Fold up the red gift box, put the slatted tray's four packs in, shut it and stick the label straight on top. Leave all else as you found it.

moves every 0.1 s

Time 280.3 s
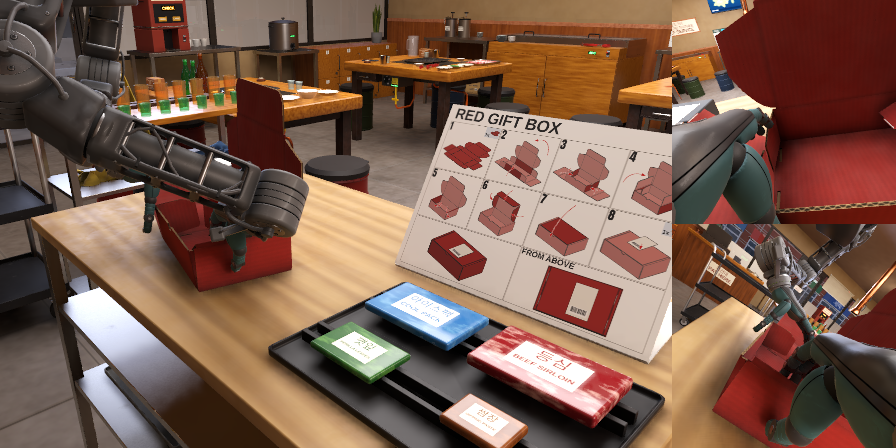C522 R456596465481591536454459579050t515520624i524586626m507584625r490543560e402520424 L423596508537590478429512430096t496522616i521370607m504370608r487370605e361543588

Rm500499500 Lt502484507
Lt502481507
Lt501479505
Lt500481503
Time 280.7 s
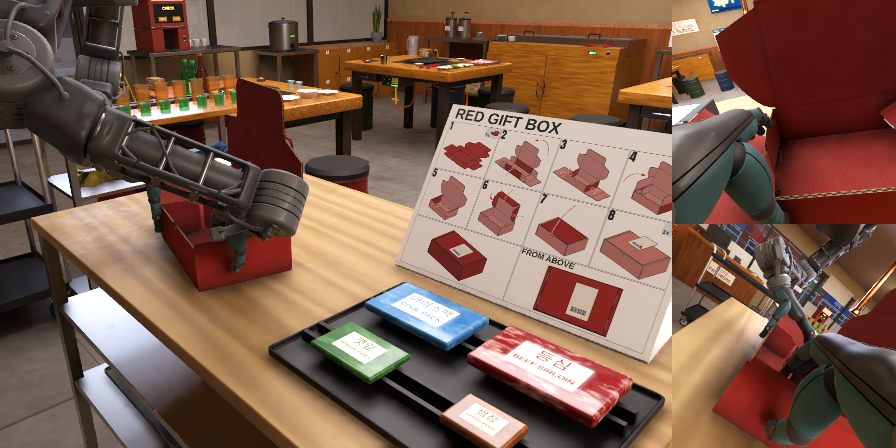C522 R456596465481591536454459579050t515520624i524586626m507584625r490543560e402520424 L423596508537590478429512430096t499502623i521370607m504370608r487370605e361543588

Lt499488501
Lt496497499
Lt497506498
hold
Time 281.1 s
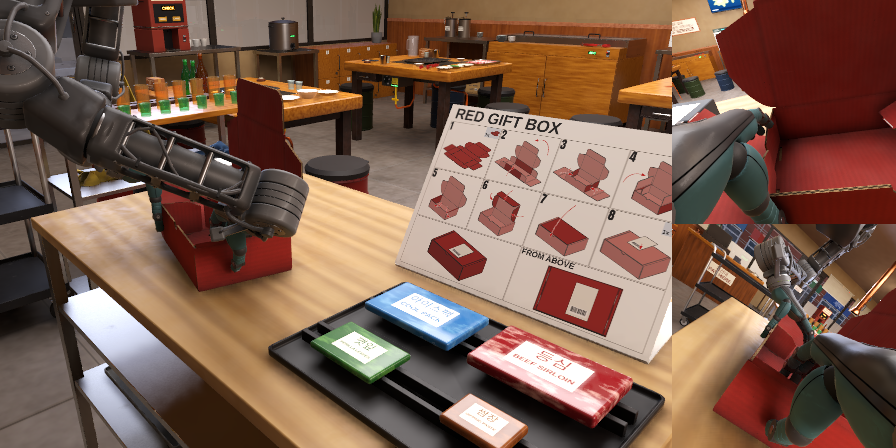C522 R456596465481591536454459579050t515520624i524586626m507584625r490543560e402520424 L423596508537590478429512430096t496497623i521370607m504370608r487370605e361543588

Lt488508494
Lt490504496
Rm500499500 Lt494502498
Rm500500501
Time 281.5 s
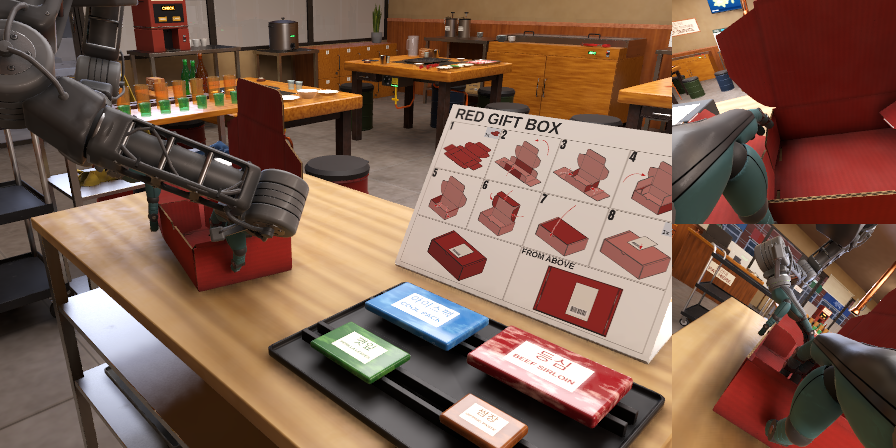C522 R456596465481591536454459579050t515520624i524586626m507584625r490543560e402520424 L423596508537590478429512430096t486504619i522370607m504370608r487370605e361543588

R497505502499501500500t500503500i500496500r500497507 Lt501499501
R494500506500502495500r500497506
R491496510500502490500i500496500r500498505
R492497509498501491500t500502500i500502500
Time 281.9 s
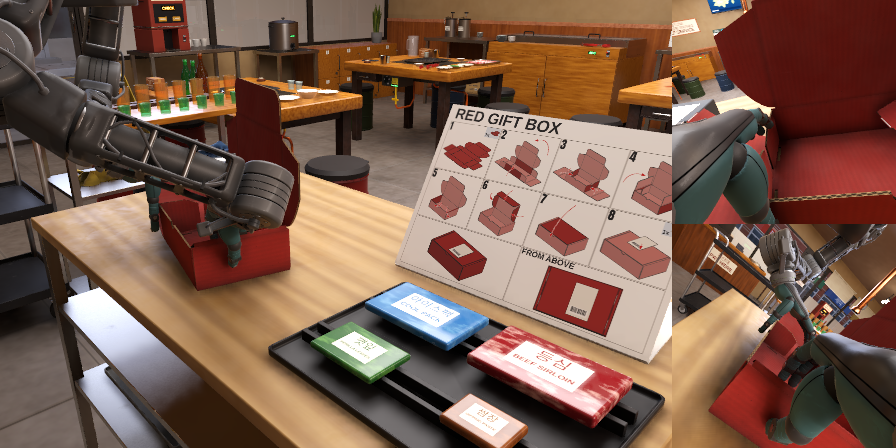C522 R454595467491593536452464580048t515521625i524583626m507585626r490540566e397519424 L423596508537590478429512430096t487503619i521370607m504370608r487370605e361543588

R497499503495501495500t500507499i500498500m500496499r500501500
R501501499494501496500r500501498
R501502499493501496500i500495500m500496499
R500503500493501496500i500495500m500497500r500500498
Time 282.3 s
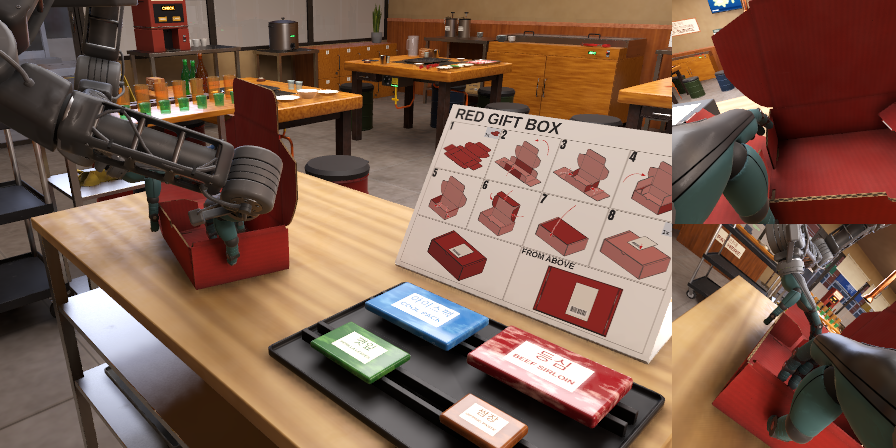C522 R454596467497596527452475584042t515525624i524582626m507581625r490541564e393517423 L423596508537590478429512430096t487503619i521370607m504370608r487370605e361543588

R501503500492501496500t501505499m500497500
R501503500491501495500i499496500
R501502500491501495500t501504500m500498500
R500503500491501495500t500503500i499496500m500498500
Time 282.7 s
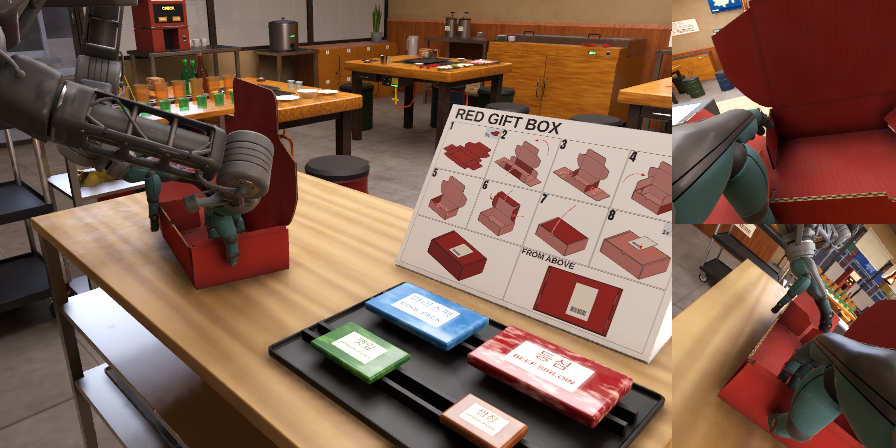C522 R454597466503599516452487586036t515528624i523579626m507578625r490541563e390515422 L423596508537590478429512430096t487503619i521370607m504370608r487370605e361543588

R500503500490501494500t500503500m500498500
R500503500490501494500t500503499i500496499m500497499
R501502500490501494500t500504499
R501502499491501495500m500498500
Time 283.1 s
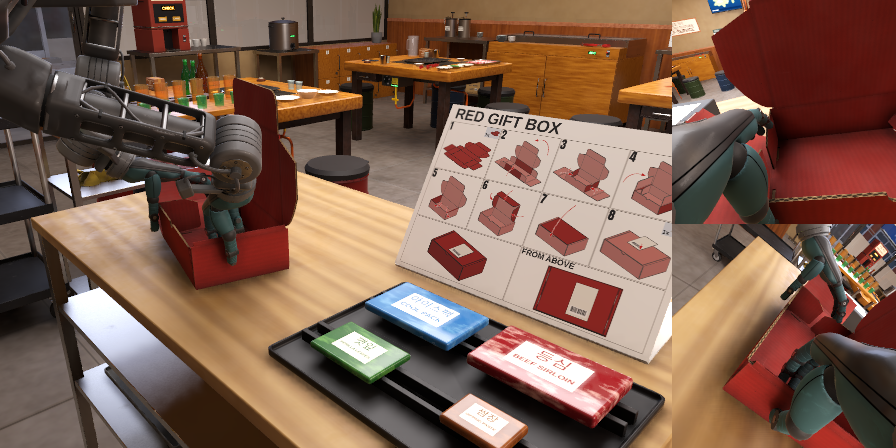C522 R455598466511599502452504588030t516531623i523577625m507576624r490541562e387513421 L423596508537590478429512430096t487503619i521370607m504370608r487370605e361543588

R501501498493501496500i500497500
R501501498495500498500
R501501498498500499500m500498500
Rt500501500i500497500
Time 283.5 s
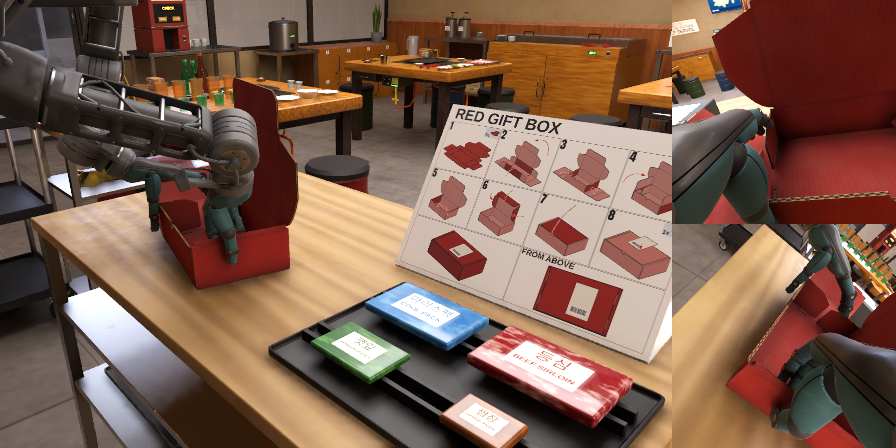C522 R455598465515599494453512588028t516533623i524576625m507575625r490541563e386512421 L423596508537590478429512430096t487503619i521370607m504370608r487370605e361543588

Rm500498500
R501500498502500502500t500501500 Lt498499499
R502499496504500503500t500501500i500497500m500498500 Lt496500498
R502500496504500502500 Lt494505496
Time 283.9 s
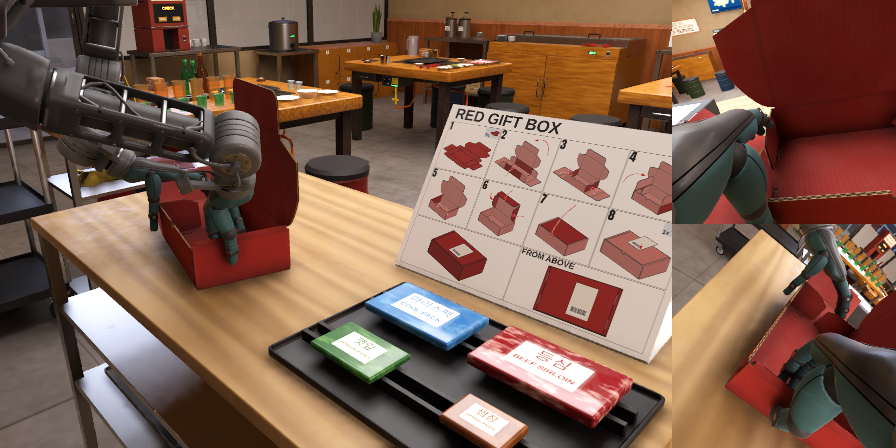C522 R455597464513599498453508588026t516534623i524576625m507575625r490541563e387512421 L423596508537590478429512430096t484504618i521370607m504370608r487370605e361543588

R501500498i499496500 Lt493508494
Rt500501500m500497499 Lt493508494
Lt502500501
Rt500502500 Lt507494506
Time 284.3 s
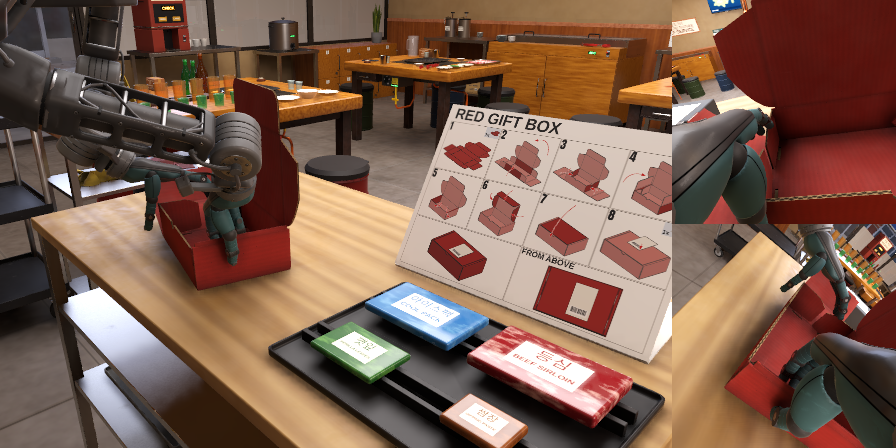C522 R456597464512599499453507588025t516534623i523575626m507574625r490541563e387512421 L423596508537590478429512430096t480510614i521371607m504370608r487370605e361543588

Lt508493506
Ri500496499
R501500498506499503500m500497500
R501499497512499507500t500502499r500500499 Lt501499501
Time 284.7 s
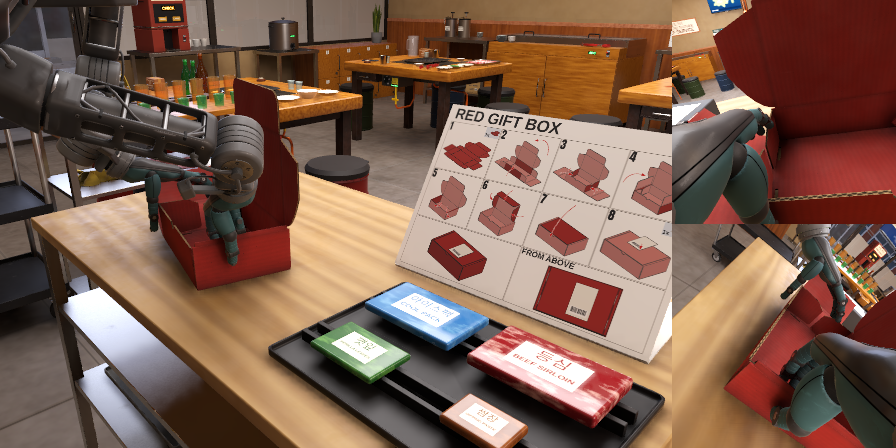C522 R455597464510599505452500588023t516535623i523574625m507573625r490541563e388512421 L423596508537590478429512430096t487504619i521371607m504370608r487370605e361543588

R501498496515499509500t500504499
R500499497515499508500r500500498
R500502499510499505500t500504499i500497500m500497499r500501498
R500505500t501505498i500496499r500501498
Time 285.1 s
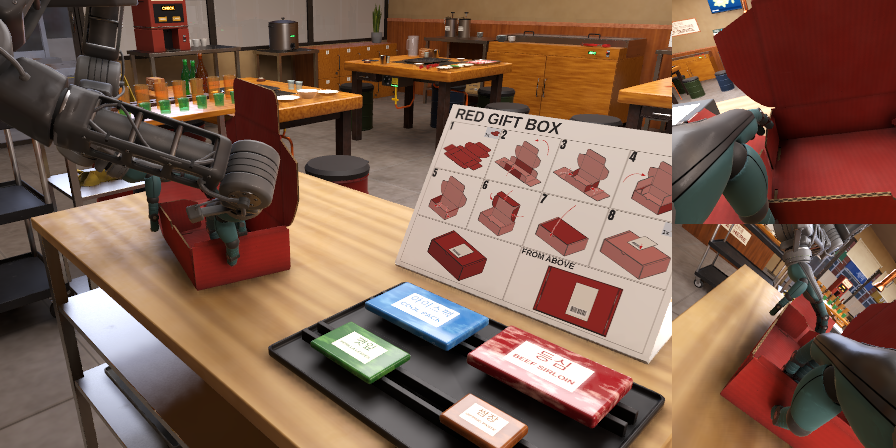C522 R455597464500598522452481585021t515536623i524573625m507572625r490541561e392515422 L423596508537590478429512430096t487504619i521370607m504370608r487370605e361543588

R500507500t501507498i500495499m499496499r500501498
R499509501498501500500t501507498r500501498 Lt499499500
R499510501493501497500r500500498
R498511502488502495500m500497499r500500499 Lt500499500
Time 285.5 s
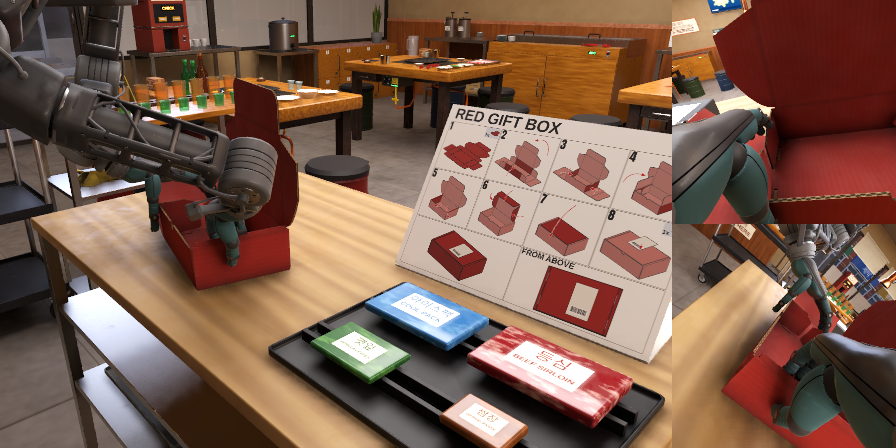C522 R456598464504599516451488586018t516537622i524570625m506570624r490544557e392515422 L423596508537590478429512430096t486503619i521370607m504370608r487370605e361543588

R498511503485503494500r500499499 Lt501500500
R498511502486503494500t500505499r500499499
R498510502491502496500 Lt498501499
Ri499497500 Lt493507495
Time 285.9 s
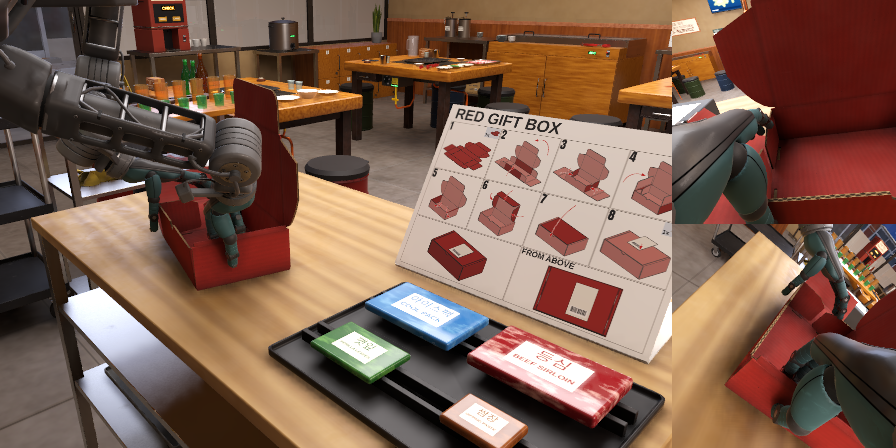C522 R456599464513599501453505588018t516537623i524570624m506569623r490543554e387512421 L423596508537590478429512430096t486505618i521370607m504370608r487370605e361543588

Rt500506498
hold
R498508500500500502500
R499505499505500505500
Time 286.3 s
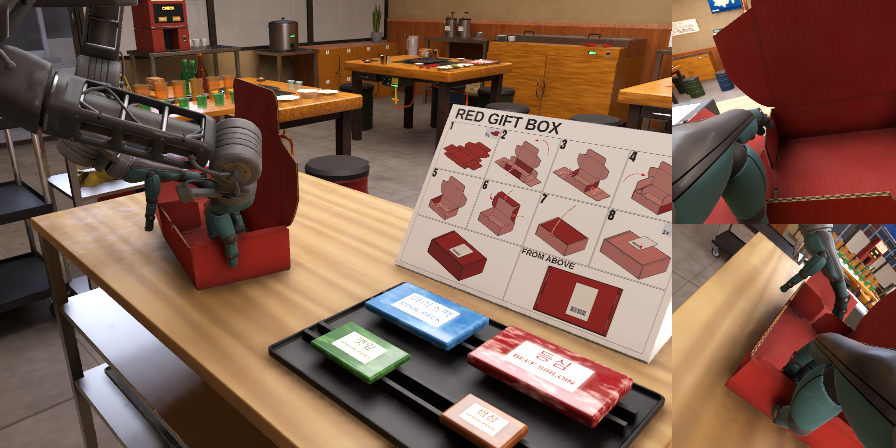C522 R456599464513599501453505588018t516537623i523570625m506569623r490543554e388512421 L423596508537590478429512430096t480511614i521370607m504370608r487370605e361543588

R499501497510499507500
R499498497513499509500
R500497496513499509500m500498500
R500500498509500505500t501508498
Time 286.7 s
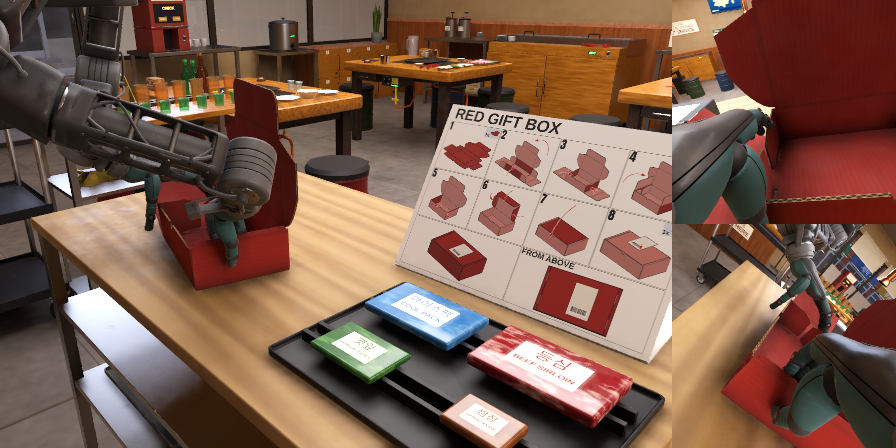C522 R455597464501598520452483586019t515536623i523570625m506569624r489543556e392515421 L423596508537590478429512430096t480511614i521371607m504370608r487370605e361543588

R500504499504500502500
R499507500i500496499m500497499
R499510500498500500500t501508498
R498511501492501497500
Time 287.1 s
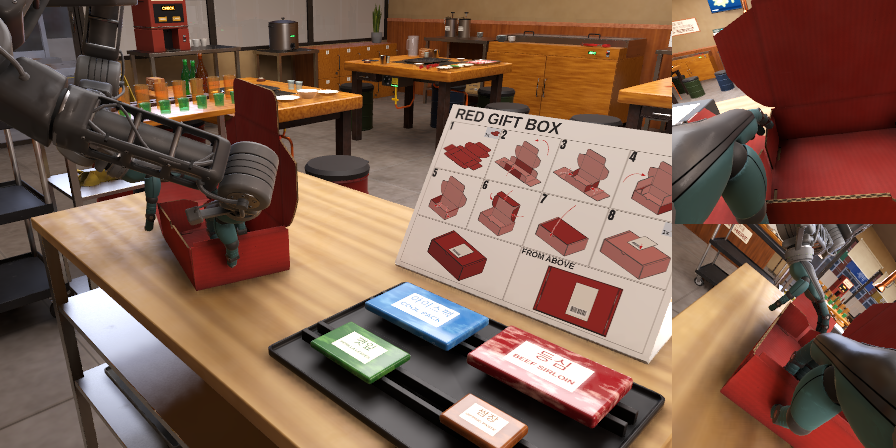C522 R455598464502598522451482586018t516536623i523569625m506568624r489544555e392515422 L423596508537590478429512430096t480511614i521370607m504370608r487370605e361543588

R497512502486502495500
R497513503483503494500t500507498
R497513503484503494500
R497512503490502496500
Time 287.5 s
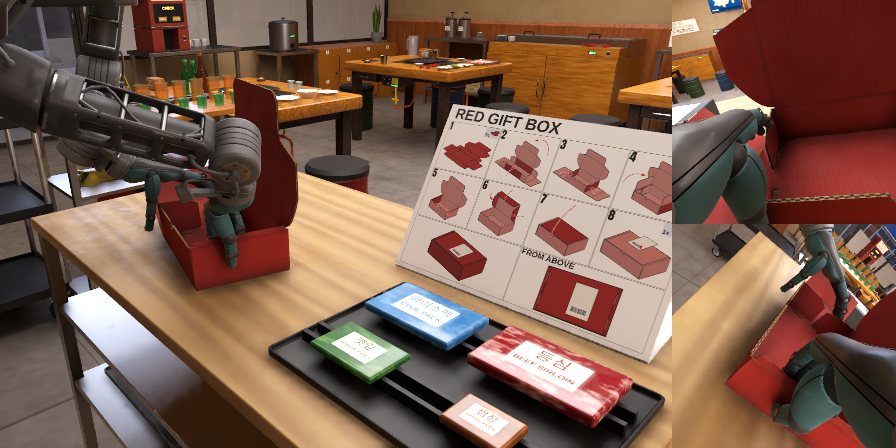C522 R456599464514599499454507588015t516538623i523568624m506567624r490543553e388512420 L423596508537590478429512430096t480511614i521370607m504370608r487370605e361543588

hold
Rm500499500
R498509500499501502500
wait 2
R498506499505500505500t500506498
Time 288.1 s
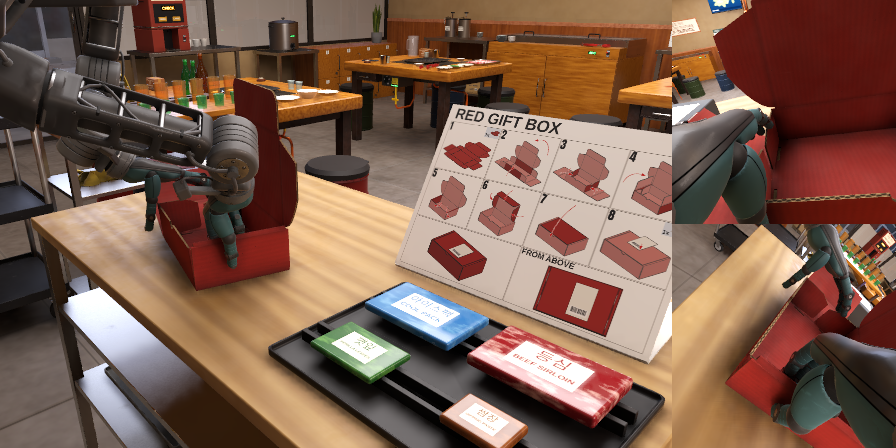C522 R456599464515599498454509588015t516537623i523567624m506567624r490543553e387511420 L423596508537590478429512430096t480511614i521370607m504370608r487370605e361543588

R498502497512499509500t500505499m500500501
R498499496515499510500t500504499i500500501
R499498496514499509500
R499501497509499506500t500505499i500499500r500499501
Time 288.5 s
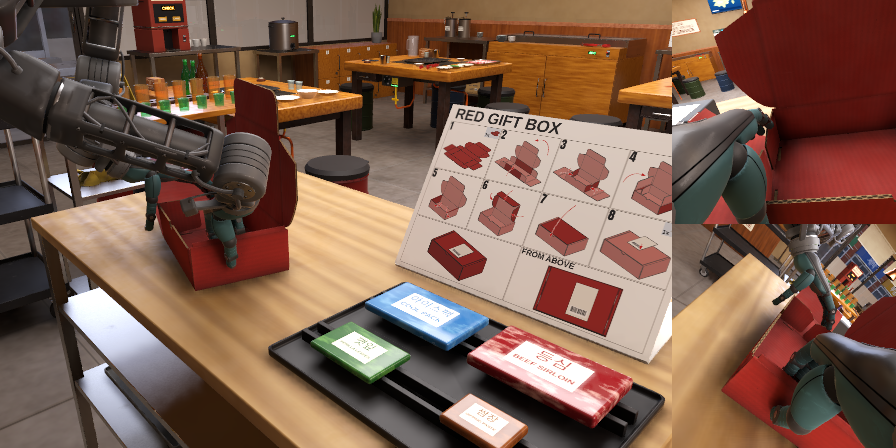C522 R455598464504598517452487587019t515535624i523569625m506569625r489544556e391514421 L423596508537590478429512430096t480511614i521371607m504370608r487370605e361543588

R500505499m500499499
R500508499i500497499m500498499r500499502
R499511499498501501500t501506498
R499512500493502498500t500505499
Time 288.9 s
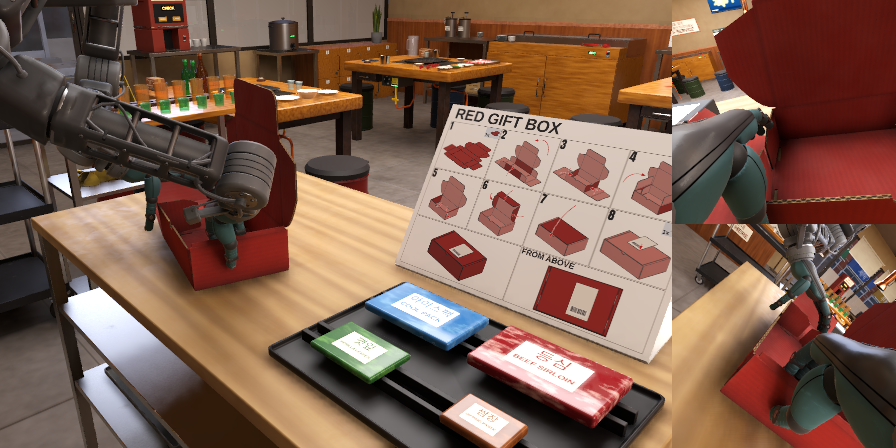C522 R455598464503598520452483586019t516535624i524569625m506568625r489544556e392514421 L423596508537590478429512430096t480511614i521370607m504370608r487370605e361543588

R498513501487502495500
R497513502484503494500i500498500
R497513503484503495500t500504499r501499504
R497512502490502498500
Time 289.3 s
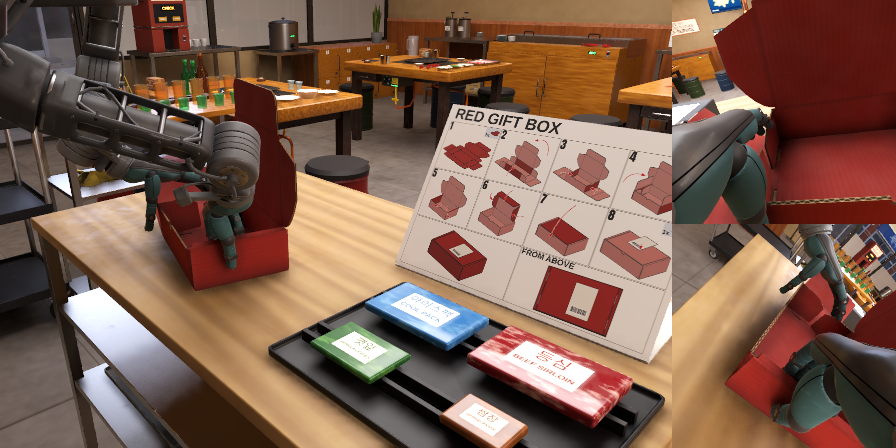C522 R455599464514599501454505589016t516536624i524567625m506567624r490543554e387511420 L423596508537590478429512430096t480511614i521370607m504370608r487370605e361543588

R498510501495501500500i500499500
hold
hold
R497507499500501503500t500507498i500498500m500498500 L500502502
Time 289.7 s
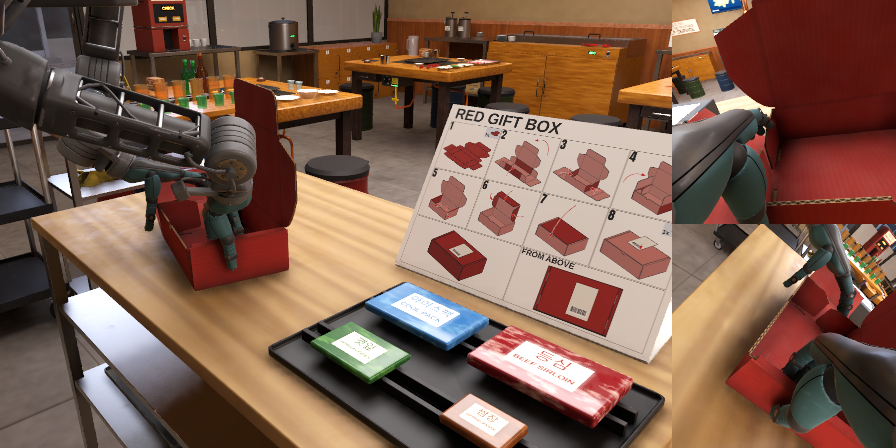C522 R455599464515599497455509589016t516536624i524567625m506567624r490543554e387511420 L423596508537590478429512430096t480511614i521370607m504370608r487370605e361543588

R496505499501501503500t501518493i499493498m500493498 L501502502
R496505499502500503500t503529487i498487496m499488496
R496504500502500503500t504532484i498486495m499488495r500499502
Rt504533483i499490497r500499501
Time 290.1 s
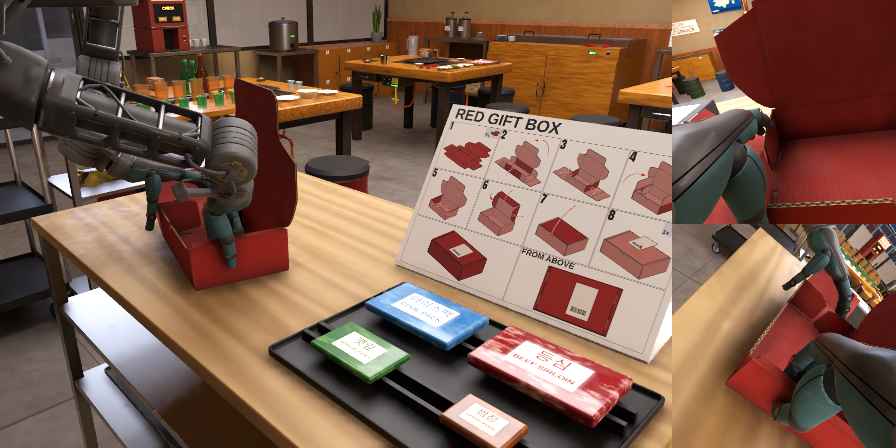C522 R455599464514599500454507589005t515538624i522558622m505558622r490544556e387511420 L423596508537590478429512430096t480511614i521371607m504370608r487370605e361543588

Rt504534482m500495498r500499500 Lt499500499
Rt504535482i500496499m500496499 L499502501t498500499
Rr500499500
Lt499499499
Lt498500499
Lt498500499
